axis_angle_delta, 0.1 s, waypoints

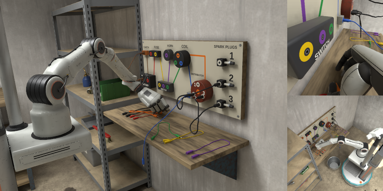R 785 238 787, 53 0 -85, 2 -100 2, 24, tips 24 35 155, 24 98 156, 9 62 105, -14 57 94, -31 56 84. Base. Camera -118 -1049 1315, 49 83 -26, 85 -52 -7

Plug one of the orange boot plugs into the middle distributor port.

position: 2.9 -1.7 -0.1; rotation: 0.74 -0.65 0.18 0.9; thumb: 0.0 0.0 0.0; index: 0.0 0.0 0.0; middle: 0.0 0.0 0.0; ring: 0.0 0.0 0.0; little: 0.0 0.0 0.0
base: 0.0 0.0 0.0
